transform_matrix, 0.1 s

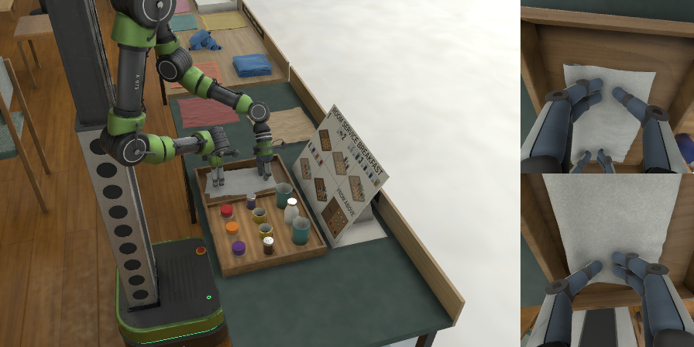R 236 -53 25, 0 0 -100, 1 -100 0, 13, tips 0 -15 145, 12 14 147, -12 14 146. L 413 -61 25, 0 0 -100, 4 -100 0, 13, tips 0 16 145, 12 -14 146, -12 -14 147. Base. Camera 105 -1379 1135, 17 76 -63, 98 -22 -1
right matrix: 1.000 0.014 0.003 0.236 0.014 -1.000 -0.001 -0.053 0.003 0.001 -1.000 0.025; gripper: 0.013; thumb: 0.000 -0.015 0.145; index: 0.012 0.014 0.147; middle: -0.012 0.014 0.146
left matrix: 0.999 0.037 0.001 0.413 0.037 -0.999 0.003 -0.061 0.001 -0.003 -1.000 0.025; gripper: 0.013; thumb: 0.000 0.016 0.145; index: 0.012 -0.014 0.146; middle: -0.012 -0.014 0.147
base: 0.000 0.000 0.000

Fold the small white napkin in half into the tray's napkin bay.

right matrix: 1.000 0.015 0.003 0.236 0.015 -1.000 0.000 -0.048 0.003 0.000 -1.000 0.025; thumb: 0.000 -0.016 0.145; index: 0.012 0.015 0.147; middle: -0.012 0.015 0.147
left matrix: 0.999 0.037 -0.001 0.413 0.037 -0.999 0.002 -0.059 -0.001 -0.002 -1.000 0.025; thumb: 0.000 0.015 0.146; index: 0.012 -0.015 0.147; middle: -0.012 -0.015 0.147
